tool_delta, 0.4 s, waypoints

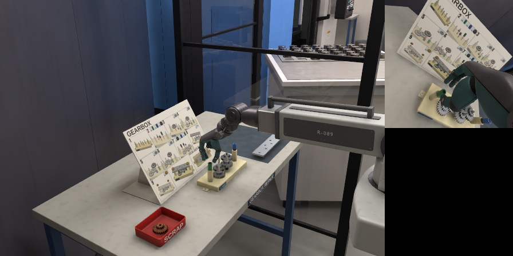R 45 650 1226, 0 100 0, -79 0 61, 28, tips 15 26 122, 24 69 123, 6 69 122, -9 32 78, -19 32 70. Base. Camera 778, -1 39 92, 100 3 0

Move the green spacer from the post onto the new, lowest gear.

R496501528500501500501t500500500m500500500r500500499l501500500 B500500500
